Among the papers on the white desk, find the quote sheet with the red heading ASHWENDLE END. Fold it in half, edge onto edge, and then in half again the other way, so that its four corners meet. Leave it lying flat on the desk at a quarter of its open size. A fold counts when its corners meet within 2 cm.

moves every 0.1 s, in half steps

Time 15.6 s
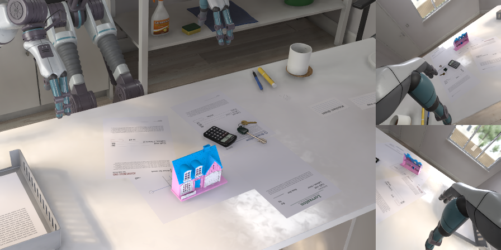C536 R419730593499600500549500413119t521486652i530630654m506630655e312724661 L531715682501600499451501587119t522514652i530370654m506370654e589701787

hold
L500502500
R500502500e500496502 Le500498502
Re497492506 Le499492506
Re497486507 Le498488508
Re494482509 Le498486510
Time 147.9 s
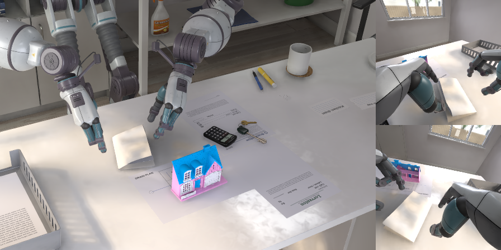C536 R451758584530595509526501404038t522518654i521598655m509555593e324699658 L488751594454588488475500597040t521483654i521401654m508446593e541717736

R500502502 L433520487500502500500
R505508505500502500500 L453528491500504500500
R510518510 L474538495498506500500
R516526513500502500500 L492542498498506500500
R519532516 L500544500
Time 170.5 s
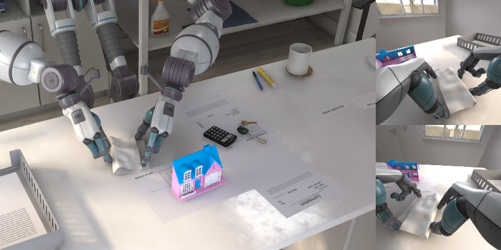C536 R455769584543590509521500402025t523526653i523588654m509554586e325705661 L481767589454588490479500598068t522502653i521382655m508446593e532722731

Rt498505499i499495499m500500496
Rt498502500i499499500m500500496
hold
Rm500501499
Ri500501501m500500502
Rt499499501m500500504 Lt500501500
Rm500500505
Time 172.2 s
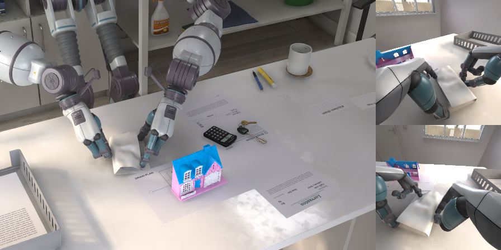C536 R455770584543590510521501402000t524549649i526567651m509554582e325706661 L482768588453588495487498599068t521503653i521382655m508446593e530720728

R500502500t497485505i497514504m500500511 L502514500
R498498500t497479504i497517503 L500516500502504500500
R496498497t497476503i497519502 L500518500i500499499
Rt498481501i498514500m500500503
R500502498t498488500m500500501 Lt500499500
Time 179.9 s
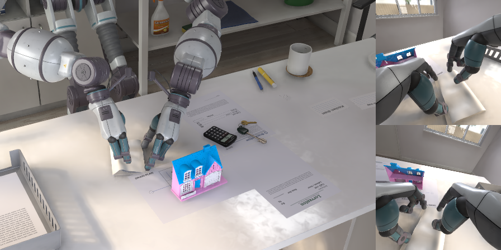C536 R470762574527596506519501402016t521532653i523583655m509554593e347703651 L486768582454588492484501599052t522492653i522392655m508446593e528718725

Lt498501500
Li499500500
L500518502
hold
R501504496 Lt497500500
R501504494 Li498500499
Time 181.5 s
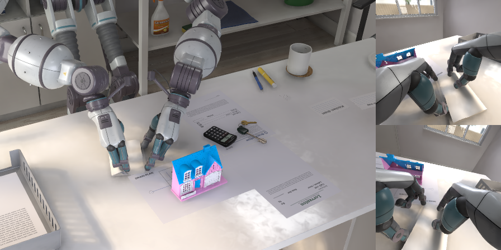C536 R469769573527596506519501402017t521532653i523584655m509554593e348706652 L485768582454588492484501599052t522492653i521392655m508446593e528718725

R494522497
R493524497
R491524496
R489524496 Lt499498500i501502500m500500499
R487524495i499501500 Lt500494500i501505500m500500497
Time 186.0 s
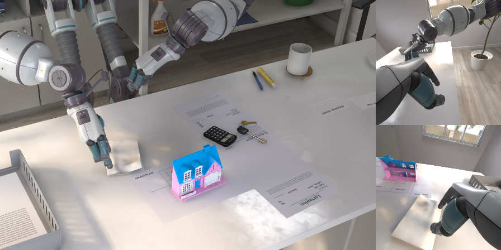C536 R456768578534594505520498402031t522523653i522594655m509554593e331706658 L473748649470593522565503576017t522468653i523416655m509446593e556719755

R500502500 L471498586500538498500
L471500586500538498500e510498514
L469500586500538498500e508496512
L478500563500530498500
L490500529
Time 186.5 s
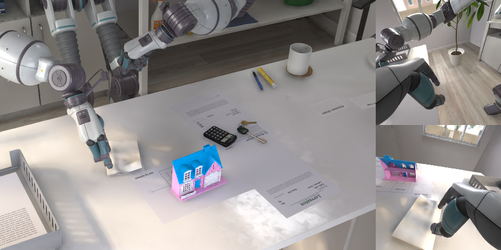C536 R456768578534594505520498402031t522522653i522594655m509554593e331706658 L467748671481594528586502551017t522468653i523416655m509446593e558719760

Rt499501501 L497502506
hold
hold
L500500500
R500502500
R502506500
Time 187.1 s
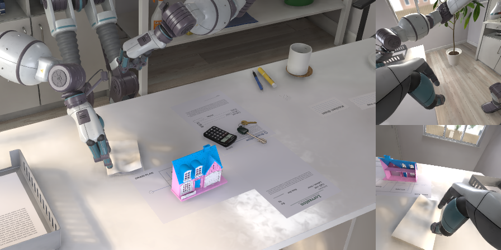C536 R456768578534594505520498402030t522523654i522594655m509554593e331706658 L466748671481594529587502550017t522468653i523416655m509446593e558719760

R502510500502500500500
hold
Rt499499499
R500506500i500499500
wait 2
R499504514500490500500
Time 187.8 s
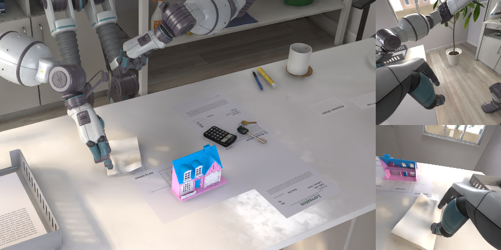C536 R456769578534594506520499402030t521523653i522593655m509554593e332706658 L466748671481594529587502550017t522468653i523416655m509446593e558719760

R499504528500482500500i499499500
R496504534500480500500
R497506536500478500500t499499501
R497506534500476500500
R498504532500474500500
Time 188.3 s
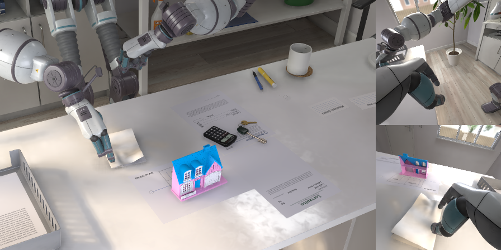C536 R456769586532594511537498407030t521523653i521594655m509554593e327704659 L466748671481594529587502550017t522468653i523416655m509446593e558719760

R498504532500472498500e484480499
R498506530500470498500
R498506530500468500500
R500506531502468500500
R498504530502468498500t499498500i500498499
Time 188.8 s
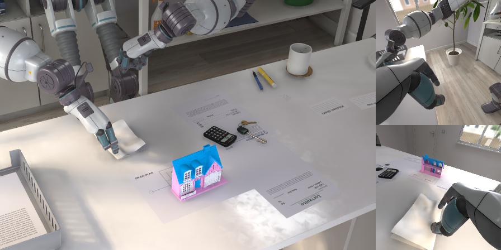C536 R455769595528594519561499421030t521524653i521594655m509554593e324699659 L466748671481594529587502550017t522468653i523416655m509446593e558719760

R498504530500468498500
R498504530500468500500t499498500
R498504530500468500500t499498500
R500504531500468498500
R500504531500468498500t499498500i499500500e505502497
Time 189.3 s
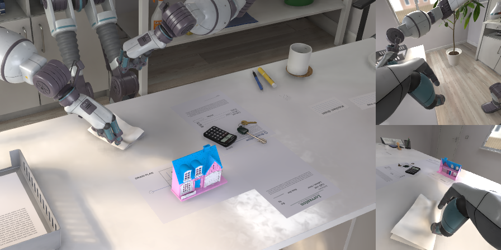C536 R454769603521594526581498441030t521523653i522592654m509554593e323699659 L466748671481594529587502550017t522468653i523416655m509446593e558719760

R498504530500468500500e507502495
R499504528502470500500i499501501e509504498
R501504518502482498500
hold
hold
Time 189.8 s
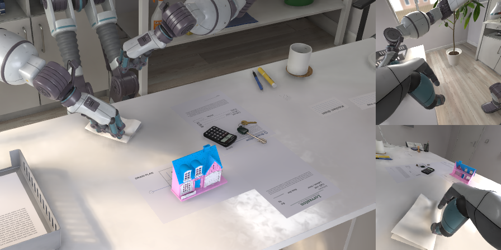C536 R454769608516594530591499458030t521523653i522593655m509554593e325700658 L466748671481594529587502550017t522468653i523416655m509446593e558719760

hold
R500504512500486500500t500498500
R499504524500472500500i500501500
R501504529500468500500
R501504527500468500500
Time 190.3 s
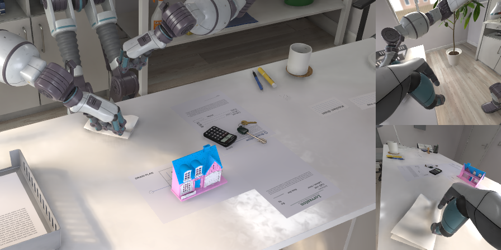C536 R453769612510594532596499473030t521523653i522593655m509554593e327701658 L466748671481594529587502550017t522468653i523416655m509446593e558719760

R501504527500466498500i499501499
R501504529500466498500
R501504529500468500500t500498500 L493502497
R501504529500468500500e524502490 L483506493
R501504529502466500500e524502490 L477508492
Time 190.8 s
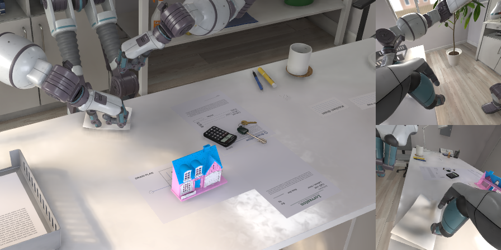C536 R453769619501594534600499502031t521522653i522593654m509554593e333703656 L465749671481594529587502550017t522468653i523416655m509446593e557720758

R499504528502466500500t501502500i500499500m500500499e526504491 L477508492
R501504529500468500500t501506500i501495500m500500497e526506493 L477508492
R500504531500470498500t501510499i501491499m500499496e523506494 L479508492
R499506536502472500500m500499496e517506495 L487506495
R498506540502476500500i500495500m500500496e509504498
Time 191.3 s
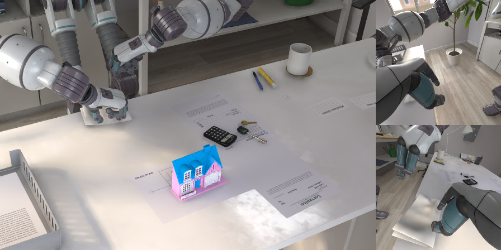C536 R452769627491594533595499530020t522529652i523586653m509553589e338704654 L459751669481594529587502550017t522468653i523416655m509446593e554721755

R500504543500480500500t499502500i500499500m500500496
R498504544500480500500i500501501m500500496
R498504544502480500500t500500501m500500497
R498504542502480498500t500499501m500501499
R499504526m500501501
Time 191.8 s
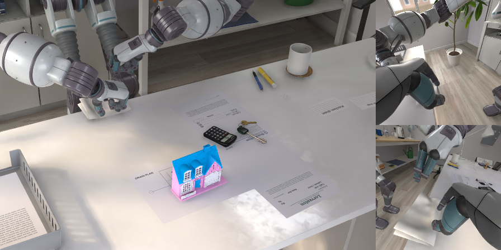C536 R451769638485594530588499547018t522531653i523586654m509554584e339705654 L459751669481594529587502550017t522468653i523416655m509446593e554721755

R500504510t500499500m500501503
R499506504m500500504
hold
Rm500500503
L496502497
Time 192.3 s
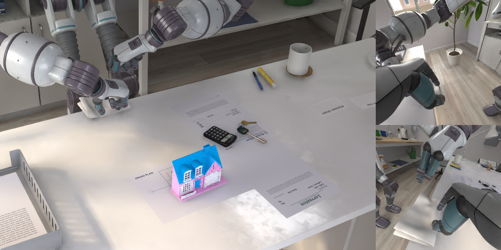C536 R451769639485594530587499549019t522531652i523586654m509554589e339705654 L459751669481594529587502550017t522468653i523416655m509446593e554721755

R500506502500502500500t499497501i499503501m500500502 L488506488
R497506504t500494501i499506501m499500503 L478512479
R495506503502504500500t500492501i499507500 L472514476
R496506501502506500500t500491501i499507500 L474514477
R496506501500506500500t499490501i499507500m500500501 L478514477
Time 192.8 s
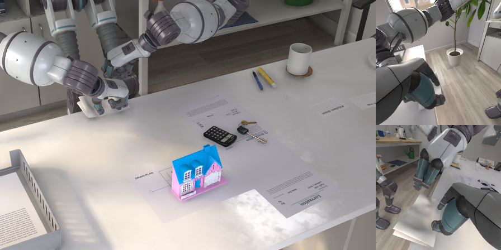C536 R451769639485594531589499546024t522528653i522591655m508554592e338705655 L454753664481594529587502550017t522468653i523416655m509446593e549723750

R496506501500504498500t499490501i499505500 L484516479
R496506501500504498500t498490500i499504500 L488518479
R494506501500506500500t498490500 L492520480
Rt498491500 L493522482
L495520485
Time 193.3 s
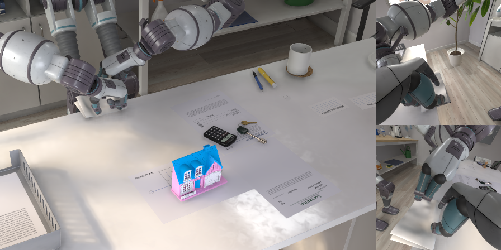C536 R450769640486594531590500543031t522523653i521595655m508554593e335704656 L451758659481594529587502550017t522468653i523416655m509446593e545725746

Ri500501500
Rt498492501 L500504498
hold
hold
hold
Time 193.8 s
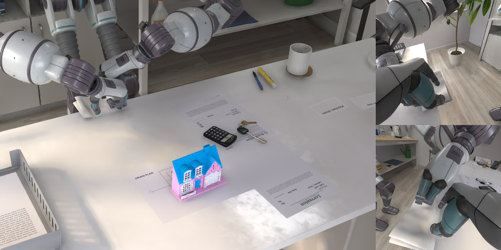C536 R450769640486594531591500543034t522520653i521595655m508554593e335704656 L450760658481594529587502550017t522468653i523416655m509446593e544725746

Rt499503500i500496500
Rt500509499i501491499m500500497 L499502496
Rt500514498i501487498m500499496 L494510491
L488518488
Rt499508499i500495500m500500496 L486522487
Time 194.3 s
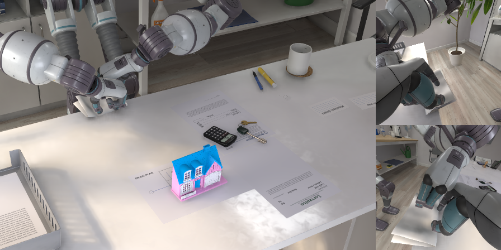C536 R450770640486594531591500543018t523530652i523584653m508553589e335704656 L449762656481594529587502550017t522468653i523416655m509446593e543726745

Rt499502500i500500501m500500496 L490520490e491500492
Rt499500501i500502501m500500496 L494520497
Rm500500497 L496518501
Ri500501500m500501499 L497520504
Rm500501501 L498520502
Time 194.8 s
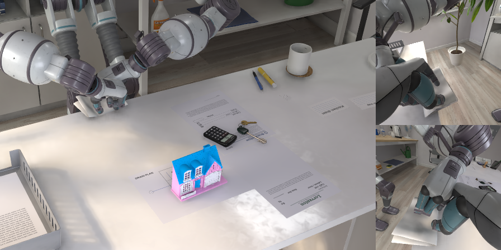C536 R450769640486594531591500543018t523531653i523585654m509554584e335704656 L447767656481594529587502550017t522468653i523416655m509446593e541727744

Rt498495501i499504501m500501508 L499518504
Rt498490501i499508501 L499516504
Rt497488500i498508500 L500512502
Rt497487500i499505500m500500503
Rt497488500
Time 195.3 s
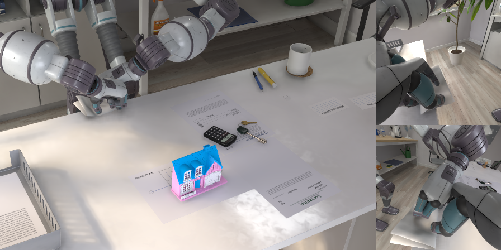C536 R450769640486594531591500542029t523524653i521593655m509554592e335704656 L447770656481594529587502550017t522468653i523416655m509446593e540729745

R500500498500500500500t497490500i500501500m500500501
hold
R500502500t497494500
Rt498497500
Rt498498500
Rt498500501 Lt500502500i500499500
R500502498500500498500 Lt499505500i499495500
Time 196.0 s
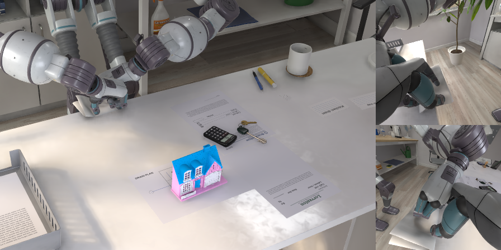C536 R450769640486594531591500543036t521518653i522594655m509554593e335704656 L447770656481594529587502550017t522468653i523415655m509446593e540729745

R498504498501500496500t499501501 L500500500t500509500i499490500
R498504498503500496500t499502500 L500490502496500497500t500511500i498485500
R498506498503500496500t499502500 L498478502491500494500t500512500i498482500
R500506500t499503500 L498468502487500493500t500510500i499483499
R500506502501500496500 L497468504485500491500t500507500i500493500
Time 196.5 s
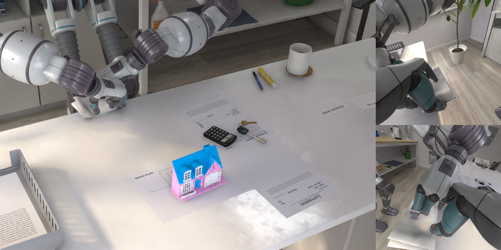C536 R450769640487594532591498542034t522519654i522594655m509554593e335705656 L447766656485596523587502550042t521483653i520395654m509446593e542727746

Rt498503499 L495468505482500490500i501501500
Rt498504499 L491468506480500488500i501505500
R500504500506500491500 L491470506476500485500
R498500500510498482500t498504499 L489470506472500484500i500502500
R494498499510498478500t498504500 L487474506470500484500
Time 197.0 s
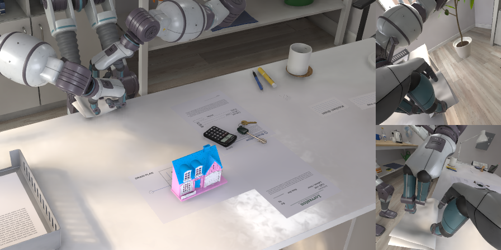C536 R450769640493594534590491543032t522521653i522594655m509554593e334706657 L445758657497600503587501550045t521486653i522397654m509446593e546723747

R496498499510498478500 L483480503472502484500
R496500499508496481500 L482488499474502487500
R498502502507492487500 L481494494476500487500
R499502504503486494500 L487498493485500491500
R501506506498482500500t499499500 L494500497
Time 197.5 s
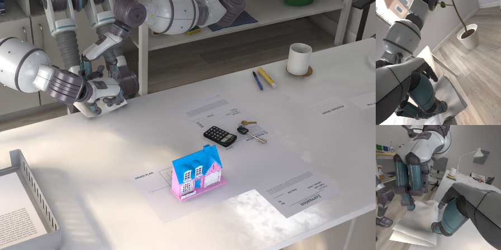C536 R449767640502592540585477547029t521525653i522594655m509554593e333709659 L441754656509598481587501549044t521487653i521398654m509446593e546723746

R503508507495484507500
R505508507493490513500t499498500
R505510507493494515500t499497500e517486487
R503510507491494515500t499496500
R503512505491494515500
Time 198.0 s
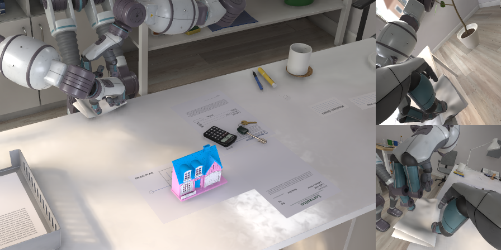C536 R449769641489594533582490556028t521525653i522594655m509554593e338706656 L441754656509598481587501549044t521487653i521398654m509446593e546723746

R503512505491496513500t500495501
R502510502494498509500t500494501
hold
hold
Rt499494501
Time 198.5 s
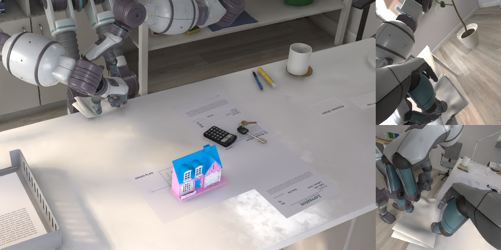C536 R450769641481594528581499558030t522523653i522594655m509554593e341705654 L441754656509598481587501549044t521487653i521398654m509446593e546723746

Rt499493501
L500502498
Rt499493500
hold
L498502500
hold
Rt498495501
hold
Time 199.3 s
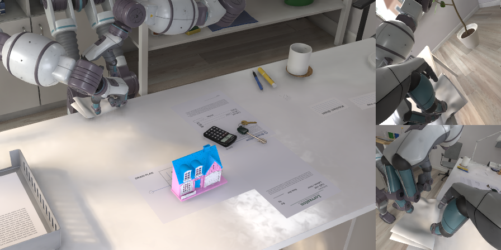C536 R450769641481594528581499558032t522521653i522594655m509554593e341705654 L441755656509598481587501549044t521487653i521398654m509446593e546723746

R502506492 L507498505
R508508477502504498500 L517492518
R517508467502508498500t497496500 L526492521e528488524
R519506463500510498500t495498500 L530496516
R519506463500510498500t493499499 L532502504
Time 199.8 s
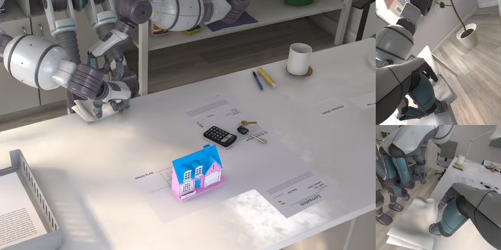C536 R453769635483594530585498553035t524519654i522594655m509554593e344706653 L447753660509598481587502549044t521487653i521398654m509446593e550721750

R519506463500508498500t493500499 L532510492
R521506463500508498500t493501499 L532516484
R522506461500508498500t493501499e524498492 L532518480
R520506461498508498500t493502500 L535518478
R519506463498508498500t494502500 L535518478
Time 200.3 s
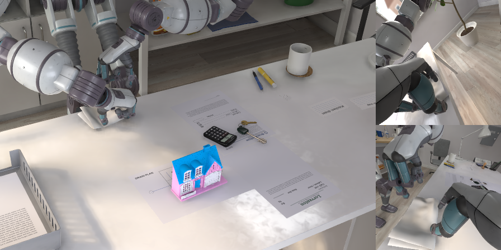C536 R458769625485594531589498546033t522520653i522594655m509554593e350705651 L456757655509598481587501549044t521487653i521398654m509446593e553721754

R519506465500508498500t494502500 L526514483
R519506463500508498500
R516506472500506498500 L503502496
R509506485t495501499
R503502496
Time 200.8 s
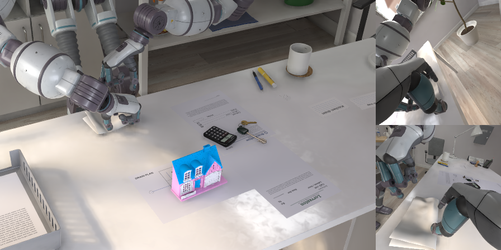C536 R462769619487594532591498542031t520522653i522594655m509554593e356705650 L458758654509598481587501549044t521487653i521398654m509446593e554721755

R500496498
R501488494
R507482487t499500500
R512480482t501499501
R514478478t504499501
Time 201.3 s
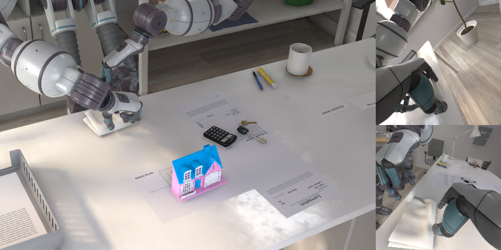C536 R463765616488594532591498542031t517522653i522594655m509554593e358704649 L458758654509598481587501549044t521487653i521398654m509446593e554721755

R512482482e518484491
hold
Rt502500500
hold
hold
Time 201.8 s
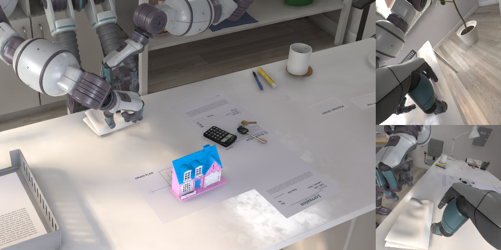C536 R464764614488594532591498542031t521522653i522594655m509554593e360702648 L458758654509598481587501549044t521487653i521398654m509446593e554720755

hold
hold
R502498502
hold
hold
hold
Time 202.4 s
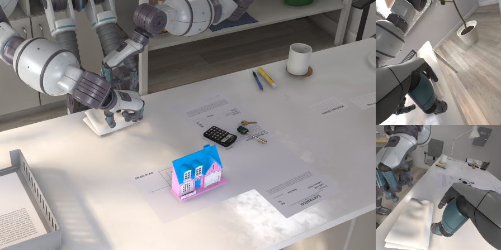C536 R465763615488594532591498542031t521522653i522594655m509554593e360702648 L458758654509598481587501549044t521487653i521398654m509446593e554720755

R495506495504486503500 L482504486498494500500t500496500i500504500
R489512492505472505500 L465506473496490497500t500493500i500507500
R490514490507470505500 L457508467496490497500t500490500i500510500
R489514492507474505500 L458508465496490497500t500499500i500501500
R493514497504484503500 L457508467496488497500t500496500i500504500m500500498
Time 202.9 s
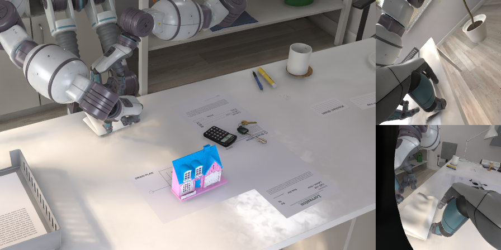C536 R462766613478592533580498560031t521522653i522594655m509554593e371702647 L449760646512597480583501556034t521480653i521405654m509446593e547724748

R494514499 L459506468497488495500t500501500i500501500m500499500
R493516497 L463508470496492497500t500496500i500505500m500499500
R494516497 L467510469496494497500t500496500i500504500m500500501e471504472
R498512500 L475510473t500495500
L479510473i500503500m500501500
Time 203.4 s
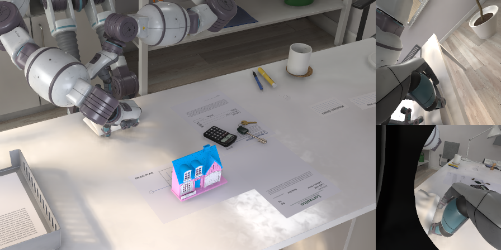C536 R460769612477592533580498561032t522522653i522594655m509554593e373703647 L441762638516597479579500561027t521475653i522409655m509446593e537725739

L478512475t499500500i500501500
R498504500 L480512476t500499500i500501500
Rt499501500 L487506485
L497502495
hold
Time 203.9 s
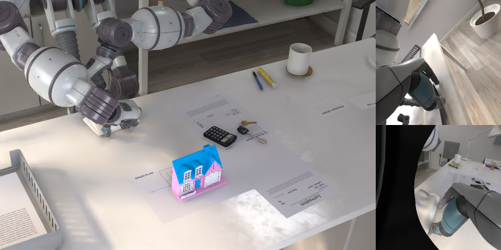C536 R460769612477592533580499561031t522523653i522594655m509554593e373703647 L438764634516597479579500561025t521474653i522410655m509446593e533726736

hold
R498500502493500495500t499500500 L500498500499502504500
R497496506484500489500 L502496500497504506500
R495494505482500486500e442496503 L504494501495504505500
R497494506485500485500 L504494503495504505500
